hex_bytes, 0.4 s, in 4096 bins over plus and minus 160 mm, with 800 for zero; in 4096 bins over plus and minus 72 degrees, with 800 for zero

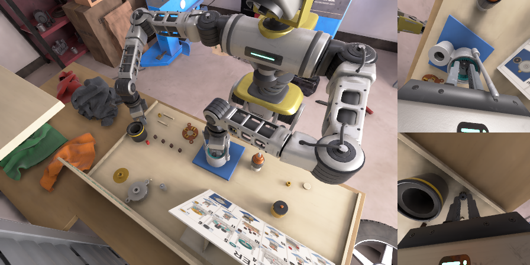R -335 714 553, 0 100 0, -29 0 96, 17. L 4 642 347, 0 100 0, -18 0 -98, 22. Base. Camera 1586, -9 83 54, 99 11 0

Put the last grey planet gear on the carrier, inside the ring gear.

8007FF7DB800800800EFA7FC85E51A800800800CDD800800800
